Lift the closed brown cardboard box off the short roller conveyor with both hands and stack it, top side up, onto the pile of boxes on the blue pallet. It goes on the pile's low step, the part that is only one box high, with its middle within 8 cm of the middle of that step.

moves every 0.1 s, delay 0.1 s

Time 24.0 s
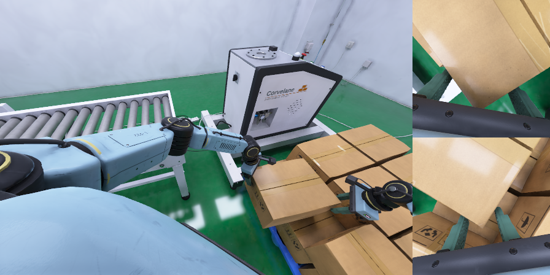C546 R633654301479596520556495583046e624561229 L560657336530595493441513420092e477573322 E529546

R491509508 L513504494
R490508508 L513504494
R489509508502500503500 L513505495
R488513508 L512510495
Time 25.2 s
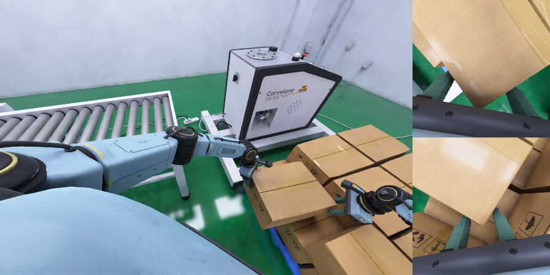C546 R636661301480596520556494582038e620567234 L560663337531595491441512420083e480578319 E529546

R499500505501500499505 L507500500501500498500
R504500506501500498500 L511499501502500496500
R508499508501500498500 L516498503502500493500
R509498510501500497503 L521497504503500492500
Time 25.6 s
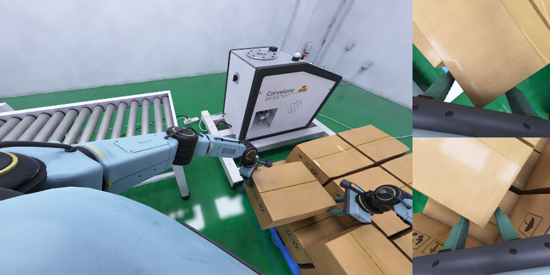C546 R636661302481596521556493583044e619567234 L561663337532594491441512420081e481578318 E529546

R508499510502500497500 L522497504504500491500
R508499508502500496500 L525496504504499490500
R505499507502500497500 L523497503503499490500
R503499506502501498500 L521496502503499491500
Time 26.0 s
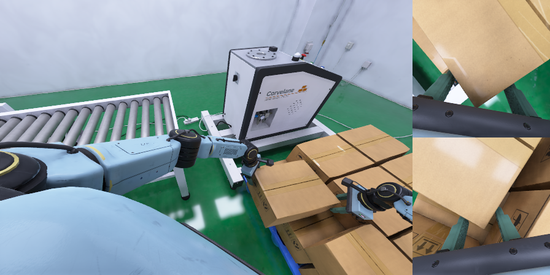C546 R641661304487597522555489583047e618568237 L566663339538592493441518421081e483579316 E529546

R501500506502501499500 L518497500502499492500
L517497499
R498500505 L515497498
R496500505501500501497
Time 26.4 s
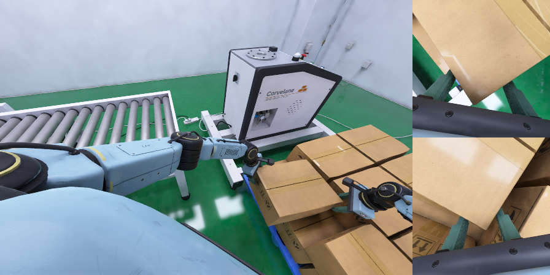C546 R643661305490597523555486582047e618567237 L569663340543590494442523422081e485579315 E529546

hold
R494500505502499501496
R494500505502499501490 L511496497500499496500
hold
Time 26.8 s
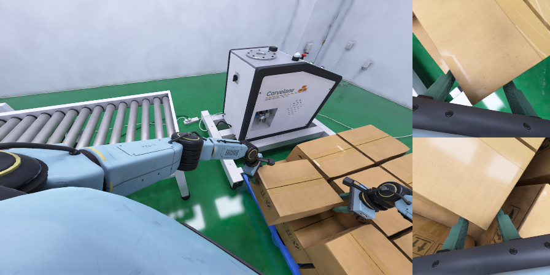C546 R644661305490597523556486582046e618567237 L569663341544590495443524422081e485579314 E529546

R492499506502499501503 L511496496
L510497496500499496490
R494500505
hold
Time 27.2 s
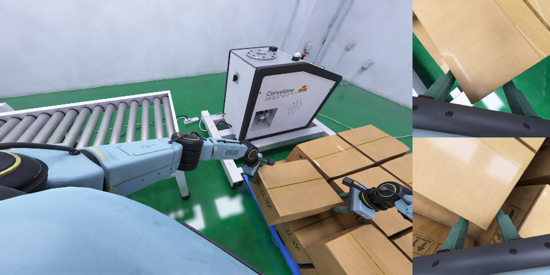C546 R644661305491597523555486582047e618567237 L569663341545589496443525422080e485579314 E529546

hold
R495501503501500502510 L508498497500500497521
R497501501 L504499499
R501500498 L500500501501500497500
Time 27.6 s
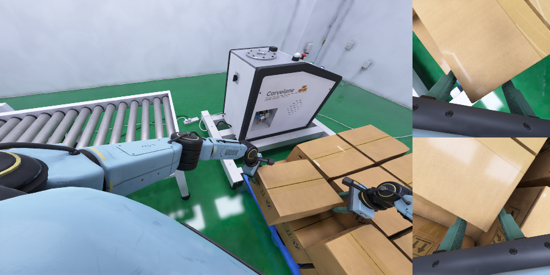C546 R643661305490597523555486582057e618568237 L570663341545589495443524421082e485579314 E529546

R502498497 L494499505
R503492497 L493493504
R504484496 L492485505
R505472496 L491474506
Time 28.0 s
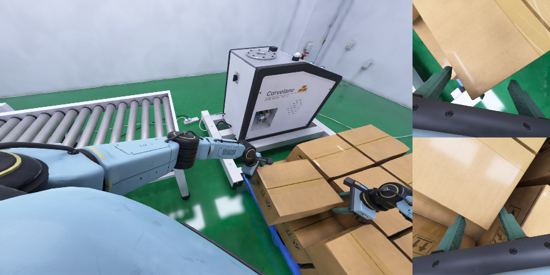C546 R644659304489597524556486582057e619567236 L568662341547588496444526421098e481580317 E529546

R505463495 L489464507e475480525
R504454495 L488456507e472475525
R502452497500499500500 L488454506e474475522
R501455499 L490457505e478478517
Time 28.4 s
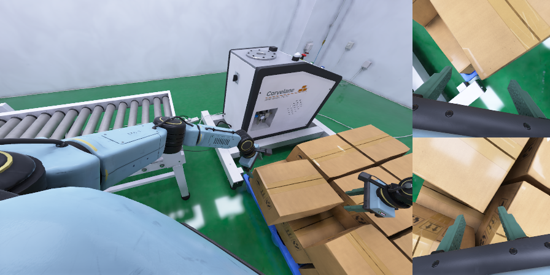C546 R645644302490597524556486582057e626556228 L563648344547588496444526421098e470572326 E529546

R500463501 L491464504e483483512
R500478501 L495479503e491488507
L499494501
R500500500 L501500500
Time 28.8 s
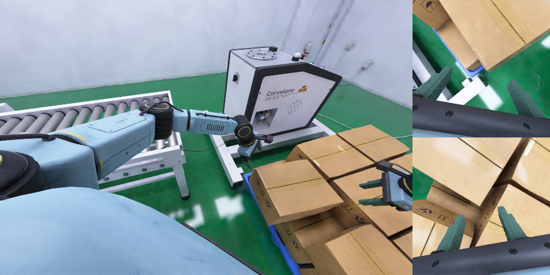C546 R646629302490597524555486582057e630548224 L559633345547588496444526421098e463565332 E529546

hold
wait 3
R499501501
hold
hold
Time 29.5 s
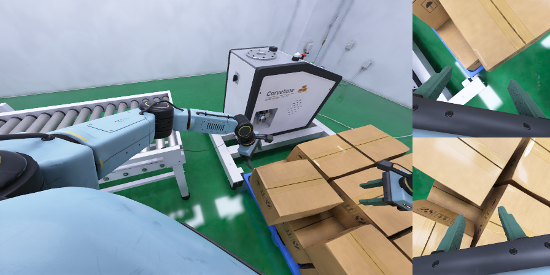C546 R646629302489597524555486582057e630548224 L559633345547588496444526421098e463564332 E529546

hold
hold
hold
hold
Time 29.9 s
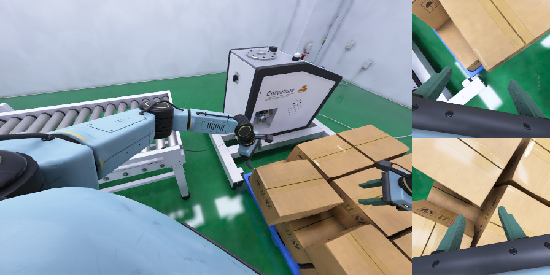C546 R645629303489597524555486582057e630548224 L559633345547588496444526421098e463564332 E529546

hold
hold
hold
hold
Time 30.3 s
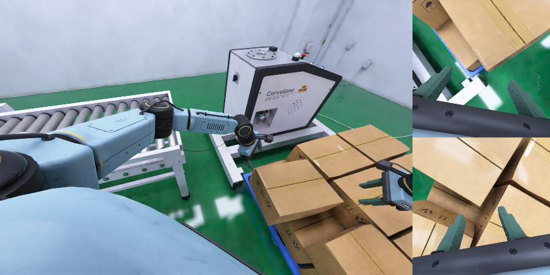C546 R645629303489597524555486582057e630548224 L559633345547588496444526421098e463564332 E529546

done
